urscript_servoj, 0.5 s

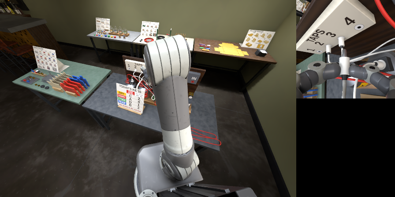R joints -23 22 -28 119 132 27 8, 747 19 1118, 83 11 -54, -42 -51 -75, 11, tips 0 -20 158, 30 107 171, 0 14 159, -30 95 176. Torso joints 805. Base. Camera 16 142 1669, 62 -12 -77, -19 -98 0
servoj([-0.4062, 0.3900, -0.4961, 2.0820, 2.3087, 0.4647, 0.1424])
rq_move(237)
set_thumb([0.000, -0.020, 0.158])
set_index([0.030, 0.107, 0.171])
set_middle([0.000, 0.014, 0.159])
set_ring([-0.030, 0.095, 0.176])
set_torso([0.805])
set_base([0.000, 0.000, 0.0000])

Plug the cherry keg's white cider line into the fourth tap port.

servoj([-0.3639, 0.5673, -0.5087, 2.0003, 2.3076, 0.6008, 0.0645])
rq_move(255)
set_thumb([0.000, -0.005, 0.150])
set_index([0.030, 0.108, 0.170])
set_middle([0.000, -0.008, 0.147])
set_base([0.000, 0.000, -0.0002])
